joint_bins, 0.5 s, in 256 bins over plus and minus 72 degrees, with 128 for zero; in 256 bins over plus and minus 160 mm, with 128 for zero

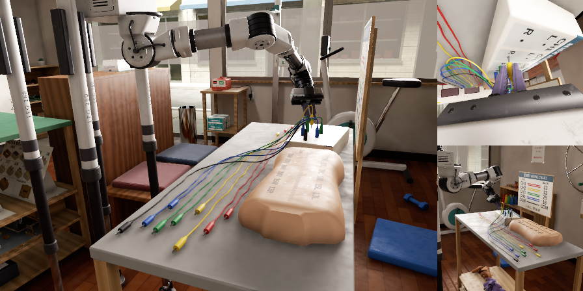R joints -14 100 -119 74 -93 103 -31, 724 307 876, 29 -62 -73, 91 42 0, 11. Torso joints 648. Base. Camera 847 -860 1130, -37 88 -30, 92 38 -3

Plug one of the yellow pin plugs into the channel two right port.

126 125 126 126 126 126 129 0 128 128 128 128
